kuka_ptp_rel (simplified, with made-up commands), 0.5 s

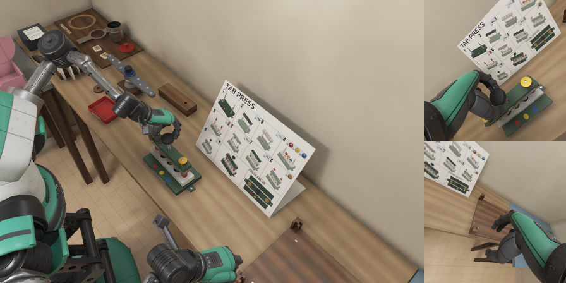R joints 119 94 -85 115 86 -80 22, 440 -411 259, 1 0 -100, 100 -1 1, 50, tips 15 14 124, 24 79 126, 7 79 126, -10 40 66, -21 39 59. L joints 128 42 -109 118 73 -76 86, 492 91 185, 1 -1 -100, -99 -12 -1, 39, tips 14 -20 124, 24 -74 125, 6 -74 125, -10 -40 66, -21 -39 59. Torso joints 246. Base. Camera 313 -658 1064, 27 58 -77, 91 -42 0

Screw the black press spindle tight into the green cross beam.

R: GRIP(49.9)
L: PTP_REL {A1 -0.33, A2 -4.35, A3 0.50, A4 -2.30, A5 1.07, A6 -7.45, A7 11.23}
L: GRIP(22.2)
L: SET_thumb({thumb_x 0.4, thumb_y -9.3, thumb_z -2.1})
L: SET_index({index_x -0.5, index_y 5.6, index_z -1.6})
L: SET_middle({middle_x 0.0, middle_y 4.5, middle_z -1.1})
L: SET_ring({ring_x 0.0, ring_y 0.0, ring_z -3.6})
L: SET_little({little_x 0.5, little_y -0.5, little_z -3.7})
